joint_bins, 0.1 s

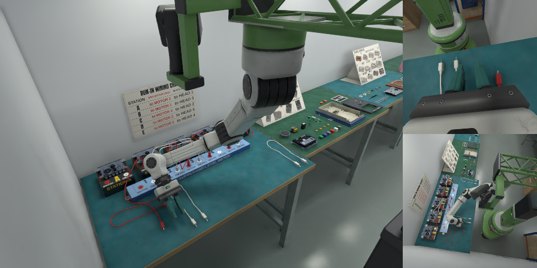R joints 23 41 -100 71 -95 96 -125, 524 225 54, -75 -1 -66, -2 100 0, 26. Torso joints 536. Base. Camera -74 448 812, 73 -43 -53, -54 -84 -5

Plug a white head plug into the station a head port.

141 127 118 135 125 127 128 71 128 128 128 128
